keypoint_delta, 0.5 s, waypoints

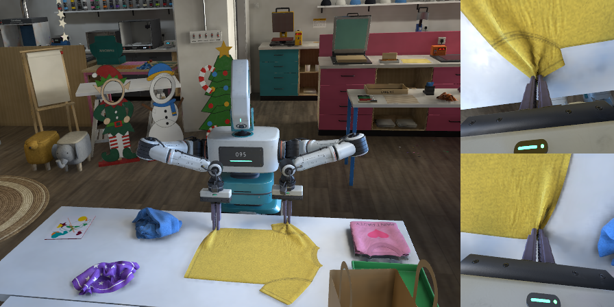R -100 949 1615, -3 98 -17, -99 0 17, 5. L 211 950 1651, 1 100 7, -99 0 16, 5. Base. Camera 1725, -1 35 94, 100 4 0

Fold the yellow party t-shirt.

R501503501496500500506500498 L499502500495500501504500499 B500500500
